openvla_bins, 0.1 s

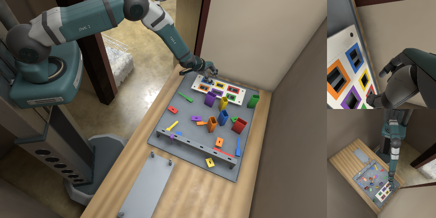R 273 -160 1033, 59 69 42, 48 -71 51, 28, tips 15 17 124, 15 77 125, 6 43 74. Base. Camera 828, 0 -58 -81

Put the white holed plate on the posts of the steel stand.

128 131 131 128 128 128 74 128 128 128 128 128 128 128 128 128 128 128 128
